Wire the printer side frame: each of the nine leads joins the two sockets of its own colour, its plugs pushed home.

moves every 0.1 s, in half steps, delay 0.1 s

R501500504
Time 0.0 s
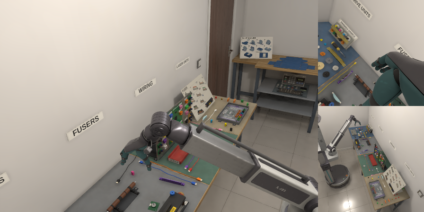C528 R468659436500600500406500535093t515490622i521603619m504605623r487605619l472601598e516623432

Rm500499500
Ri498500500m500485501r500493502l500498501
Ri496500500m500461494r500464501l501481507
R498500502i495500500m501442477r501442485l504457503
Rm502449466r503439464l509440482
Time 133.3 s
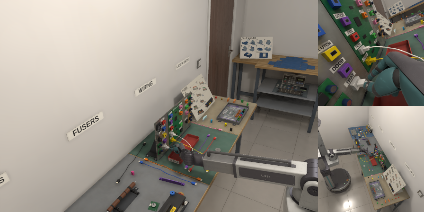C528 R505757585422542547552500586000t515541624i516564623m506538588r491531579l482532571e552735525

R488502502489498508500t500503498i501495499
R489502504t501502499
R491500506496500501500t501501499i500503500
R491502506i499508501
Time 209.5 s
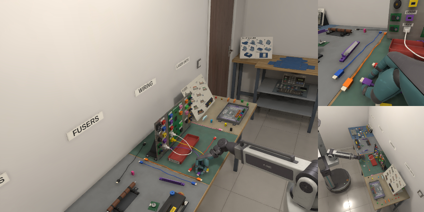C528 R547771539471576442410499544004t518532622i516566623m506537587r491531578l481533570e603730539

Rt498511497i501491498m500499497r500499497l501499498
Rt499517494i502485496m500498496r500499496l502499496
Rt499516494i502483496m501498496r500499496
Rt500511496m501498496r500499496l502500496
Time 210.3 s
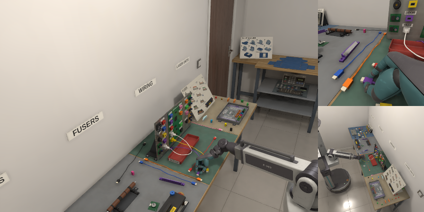C528 R547770538471577443410499544000t517539620i516565623m507533580r492529572l483531563e604730539

R484430523500516498500t500504499i501493499m500499496r500499496l501500497
R470422538500526500500t500503499i501495499m500499496r500499496l500500498
R462420548498534500500t501505498i501493499m500499496r500500496
R459420552498536500500t501508497i501492498m500500496
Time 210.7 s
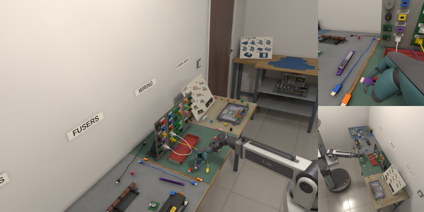C528 R543754544463577448418500557000t516537621i516564622m507532574r492528567l483531558e601715539

R457422553500538502500t501510496i501491498r500500497
R456422551502538502500t501512495i501489497m500500498r500500497
R458422548500538500500t501513495i502487497l501500500
R458424550500538500500t501513495i502486497m500500499
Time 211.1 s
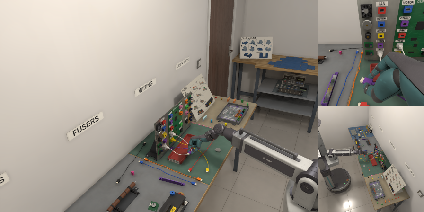C528 R533737556450577460437500578000t517538621i516564622m507532571r492528565l483531557e594701539

R458424550500538502500r500501498
R458424548500538502500t501513495i502485496
R458424550500538500500
R456424549500538500500
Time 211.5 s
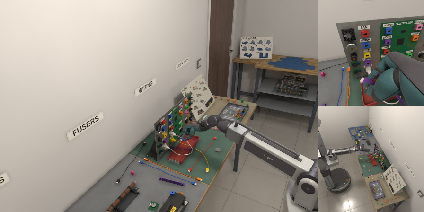C528 R525722566442577473458500591000t517538621i516563622m507532570r492529565l484531557e587690539

R456424549502540502500
R456424549502538502500
R454424551500538500500
R454422551500538500500
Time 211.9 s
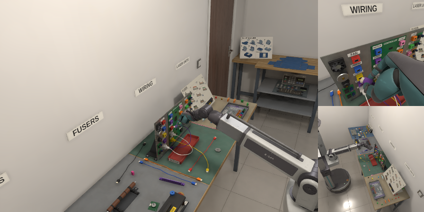C528 R515703579436577493489500599000t517538621i516563622m507532570r492529565l484531557e569672541

R454420551500538500500
R456422549500536500500
R461422544502532500500
R473424529502522502500
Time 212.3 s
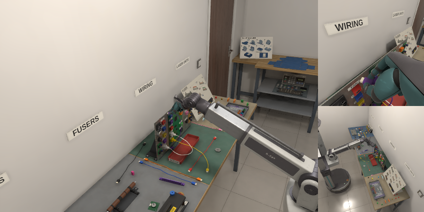C528 R507687589437577508513501599000t517538621i516563622m507532570r492529565l484531557e557660544

R487426517500512502500t502514494
R497430505
R503436493500504500500t501510496i501491498m500500499
R517444471500516500500t500505498i500496499
